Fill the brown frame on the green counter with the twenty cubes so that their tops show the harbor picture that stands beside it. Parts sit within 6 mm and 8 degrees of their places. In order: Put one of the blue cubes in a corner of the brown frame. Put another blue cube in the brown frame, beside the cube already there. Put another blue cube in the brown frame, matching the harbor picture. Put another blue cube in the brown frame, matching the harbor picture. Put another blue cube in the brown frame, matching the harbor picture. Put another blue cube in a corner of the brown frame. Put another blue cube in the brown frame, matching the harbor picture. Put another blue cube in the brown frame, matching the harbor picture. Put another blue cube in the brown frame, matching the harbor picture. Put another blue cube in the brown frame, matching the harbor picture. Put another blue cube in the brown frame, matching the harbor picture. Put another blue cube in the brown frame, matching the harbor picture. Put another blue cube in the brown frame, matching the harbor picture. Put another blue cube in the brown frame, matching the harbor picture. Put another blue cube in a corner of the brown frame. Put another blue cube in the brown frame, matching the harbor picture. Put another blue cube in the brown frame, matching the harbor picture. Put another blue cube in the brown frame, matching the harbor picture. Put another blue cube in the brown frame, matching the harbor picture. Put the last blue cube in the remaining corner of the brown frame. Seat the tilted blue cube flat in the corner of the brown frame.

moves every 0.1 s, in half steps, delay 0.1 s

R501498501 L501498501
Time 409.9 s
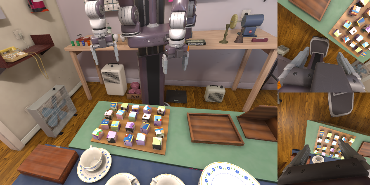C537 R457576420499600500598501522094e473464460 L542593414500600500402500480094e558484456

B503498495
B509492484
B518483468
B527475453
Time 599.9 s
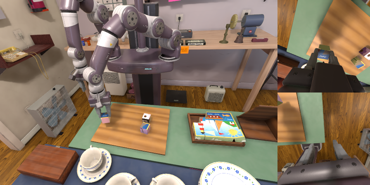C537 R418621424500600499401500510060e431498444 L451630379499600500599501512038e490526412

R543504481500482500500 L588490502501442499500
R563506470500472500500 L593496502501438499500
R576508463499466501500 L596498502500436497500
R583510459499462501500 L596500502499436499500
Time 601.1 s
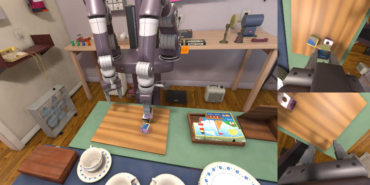C537 R461628403499600500416499446060e458506428 L507628380500600500512500599038e520508407

R586512459499460499500 L596500502500436497500
R586512456499462499500 L596500502500436497500
R584512458499462499500 L595500500500438497500
R583510459500462497500 L595500503499438493500
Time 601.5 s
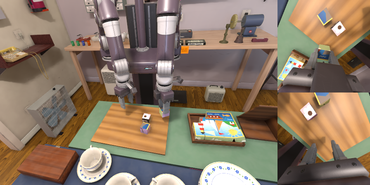C537 R479631394499600500435499424049e469511424 L527628380500600500466500594038e532506404

R580512462500462497500 L596498502496436487500
R571512464497466497500 L595498500493438484500
R558516471497472497500 L595498500492438483500
R540520481499480499500 L595498500492438483500
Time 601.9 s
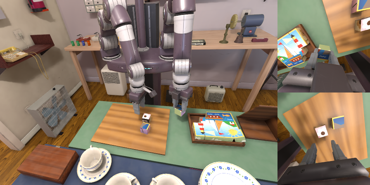C537 R498634385499600499459499409049e480520420 L549629380507600498424507565038e545506405

R523522489499486499500 L592498500490440484500
R509514494 L583498500489446486500e534510506
R501504499 L571500498489456486500e530512505
L551508498492468489500
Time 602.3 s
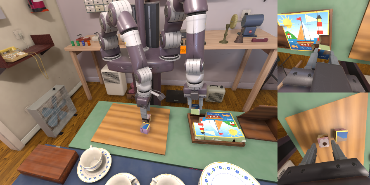C537 R502638383500600499467499406049e482523418 L567629381518598497406518529038e553508406

L533516499494478491500
L516510502496488496500
hold
hold
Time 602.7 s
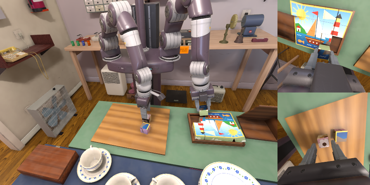C537 R502638383500600499467499406049e482523419 L573632380522597496404523515038e554511406

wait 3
L499498501
L496498501
hold
hold
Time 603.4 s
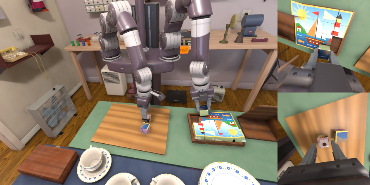C537 R502638383500600499467499406049e482523419 L573632380522597496404523515038e554511406

hold
R500508503 L499518504
R500518503500498500500 L499536504
R499524501 L500534500
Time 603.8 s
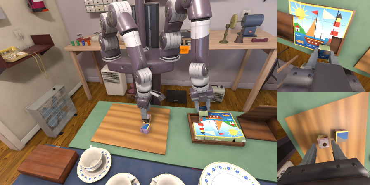C537 R502639383500600499467499406049e482524418 L573634381522597496404523515038e554512406

R499524501 L499520496
R497516503 L499514499
L497514500
L501516501
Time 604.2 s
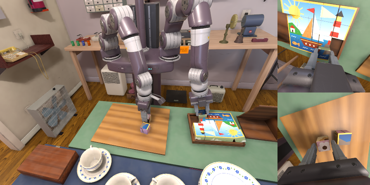C537 R502644383500600499468499405049e483527417 L573640380522597497404523515038e555517403

R499498501500500500460 L506516500
R500500503500500500460 L503512500
R500500503500500500462 L499506501
hold
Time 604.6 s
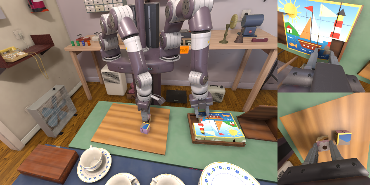C537 R502644383500600499468499405038e483528417 L573643380522597497404523515038e555521402

R499500501
hold
hold
L499498501
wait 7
R499476501 L499498501500500500522
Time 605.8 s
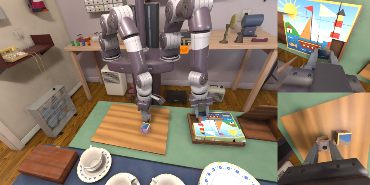C537 R502644383500600499468499405038e483528417 L573643380522597496404523515038e555521403

R499454501500502500500 L499494501
R501442501499506496500 L499476501
R504446501497512491500 L499458501500498500500
R507460502496522484500 L491458503504490507500
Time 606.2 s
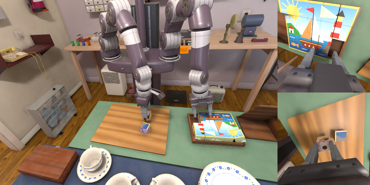C537 R503635383502600498465499406038e482522419 L573640380522597497404523515060e555519403

R508476500496532479500 L484466507510480516500
R513482499495540472500 L474470508515470521500
R516482499496546467500 L464470509521462524500
R517478497498548463500 L452468513525456529500
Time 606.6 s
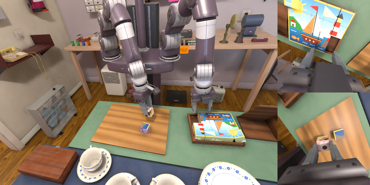C537 R505630382518598493443504418038e477516422 L570632380511599507401511500060e557511401

R518478499501548460500 L443466513526452530500
R521478499505550459500 L439462509526448530500
R521480499506548458500 L440462507526448527491
R521480499511546456500 L439460506524446524500
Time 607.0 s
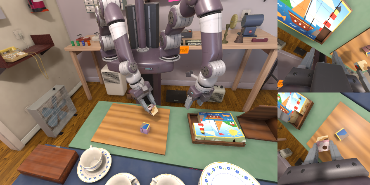C537 R509626382540590485422525443038e471515426 L559625382486596525406495466060e558510401

R521478499512544455500 L436460506519442523500
R524478499516542454500 L433458503515440521500
R523480500518540455500 L433456503511440520500
R520482500518534458500 L434460500505440520500
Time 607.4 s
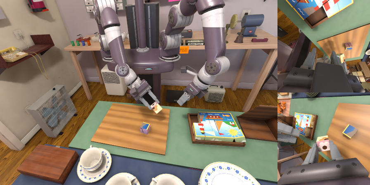C537 R514622382561576477421555472038e467518430 L546617383461589525429489430051e558508403

R517482500516528462500 L435464496502442520500
R517484500515522469500 L439474495500446520500
R516486502512514478500 L443484496498452518500
R510490502504506487500 L456498498498464516500
